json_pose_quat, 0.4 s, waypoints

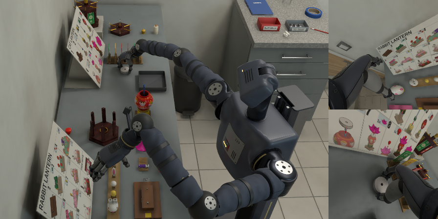R 284 -906 17, 0 0 -100, 58 -81 0, 42, tips 15 16 124, 24 75 126, 6 73 125, -10 40 61, -21 40 55. L 610 20 342, 0 0 -100, -100 0 0, 96, tips 15 12 123, 21 -106 124, 4 -106 125, -13 -107 122, -28 -104 102. Base. Camera 804 872 1429, -30 -67 -68, -93 35 6
{"right": {"position": [0.284, -0.906, 0.017], "rotation": [0.000, -0.952, -0.306, 0.000], "gripper": 0.042, "thumb": [0.015, 0.016, 0.124], "index": [0.024, 0.075, 0.126], "middle": [0.006, 0.073, 0.125], "ring": [-0.010, 0.040, 0.061], "little": [-0.021, 0.040, 0.055]}, "left": {"position": [0.610, 0.020, 0.342], "rotation": [0.000, 0.707, -0.707, 0.000], "gripper": 0.096, "thumb": [0.015, 0.012, 0.123], "index": [0.021, -0.106, 0.124], "middle": [0.004, -0.106, 0.125], "ring": [-0.013, -0.107, 0.122], "little": [-0.028, -0.104, 0.102]}, "base": [0.000, 0.000, 0.000]}

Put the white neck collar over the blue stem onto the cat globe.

{"right": {"position": [0.285, -0.898, 0.040], "rotation": [0.001, -0.948, -0.318, 0.001], "gripper": 0.028, "thumb": [0.016, 0.032, 0.122], "index": [0.023, 0.066, 0.124], "middle": [0.006, 0.066, 0.123], "ring": [-0.010, 0.041, 0.057], "little": [-0.021, 0.041, 0.052]}}
